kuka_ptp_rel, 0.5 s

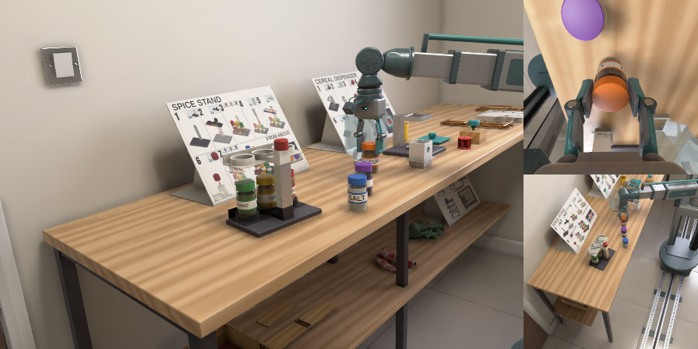R joints 57 98 76 75 0 -98 123, 383 -505 109, 0 0 -100, 1 -100 0, 44. Torso joints 623. Base. Camera 1442 120 391, -69 -67 -27, -68 73 -7

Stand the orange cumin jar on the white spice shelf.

PTP_REL {A1 -5.38, A2 5.56, A3 44.5, A4 44.6, A5 0.03, A6 -5.56, A7 5.38}
GRIP(34.0)
